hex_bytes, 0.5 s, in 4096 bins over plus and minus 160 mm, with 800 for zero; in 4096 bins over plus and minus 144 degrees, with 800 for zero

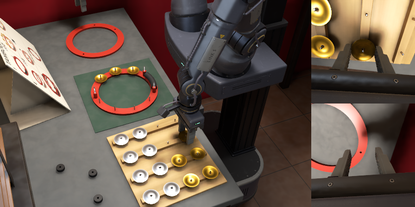R -301 854 1433, 0 100 0, -56 0 83, 44. L 98 932 810, 0 100 0, -42 0 91, 43. Camera 1766, 0 70 71, 100 0 0

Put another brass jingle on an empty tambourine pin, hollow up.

80080080080080080099083585C65F8068017EAA44
